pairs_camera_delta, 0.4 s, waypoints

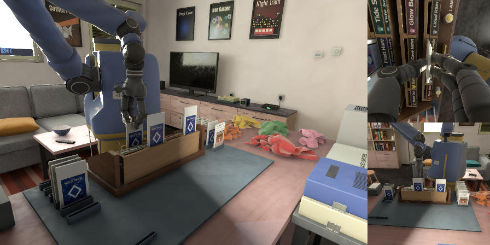R -195 3 860, -7 95 31, -74 -26 62, 1, tips 0 -13 176, 15 11 178, -15 11 178. Base. Camera 436, 4 -96 -28

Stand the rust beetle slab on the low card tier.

position x=-1 y=+0 z=+0 grip=+10 thumb thumb_x=+0 thumb_y=-6 thumb_z=+0 index index_x=+0 index_y=+7 index_z=+0 middle middle_x=+0 middle_y=+7 middle_z=+0 | base forward=+0 left=+0 turn_left=+0.0
